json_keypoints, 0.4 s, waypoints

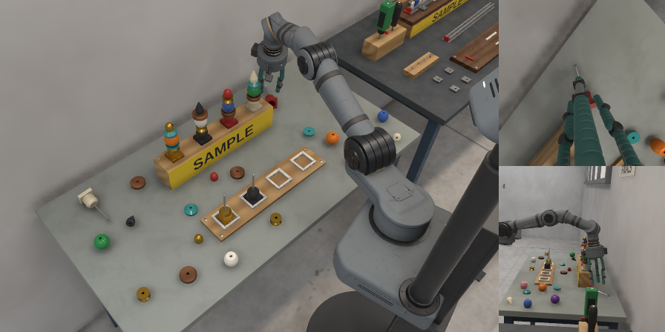R 692 -360 920, 16 -18 -97, -35 -93 12, 53. Base. Camera -16 763 2027, 38 -53 -76, -82 -58 0
{"arm": {"points": [673.3, -338.4, 1036.7, 705.0, -326.0, 915.9, 679.2, -394.0, 924.4]}, "base": [0.0, 0.0, 0.000]}

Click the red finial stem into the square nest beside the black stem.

{"arm": {"points": [672.7, -342.3, 995.6, 704.1, -326.4, 874.6, 680.3, -399.3, 883.4]}, "base": [0.0, -0.1, 0.000]}
